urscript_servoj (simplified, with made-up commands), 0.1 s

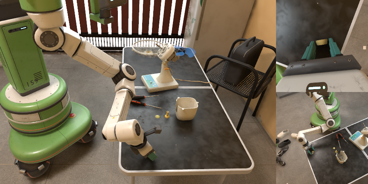R joints 117 -54 -70 111 154 105 -126, 784 120 526, 14 45 -88, 95 -31 0, 47. Torso joints 167. Camera 1112 -351 1294, -52 60 -61, 73 68 3
servoj([2.0485, -0.9363, -1.2192, 1.9383, 2.6800, 1.8293, -2.1936])
rq_move(129)
set_torso([0.167])

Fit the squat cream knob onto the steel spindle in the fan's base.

servoj([2.1169, -0.9613, -1.1304, 1.9065, 2.7776, 1.8892, -2.2891])
